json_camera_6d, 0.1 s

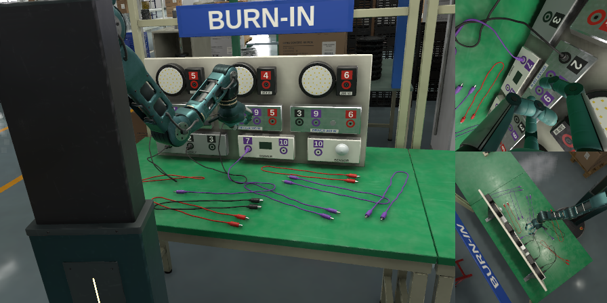R 40 -96 1446, 25 32 91, 12 -95 30, 37, tips 0 30 107, 22 13 153, -22 13 152. Base. Camera 676, -7 -92 -39
{"arm": {"position": [0.040, -0.096, 1.446], "rotation": [-0.960, -0.036, 0.277, 0.122, -0.946, 0.299], "gripper": 0.037, "thumb": [0.000, 0.030, 0.107], "index": [0.022, 0.013, 0.153], "middle": [-0.022, 0.013, 0.152]}, "base": [0.000, 0.000, 0.000]}

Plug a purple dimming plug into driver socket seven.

{"arm": {"position": [0.037, -0.093, 1.443], "rotation": [-0.968, -0.024, 0.251, 0.102, -0.947, 0.304], "gripper": 0.037, "thumb": [0.000, 0.030, 0.106], "index": [0.022, 0.012, 0.153], "middle": [-0.022, 0.013, 0.152]}, "base": [0.000, 0.000, 0.000]}
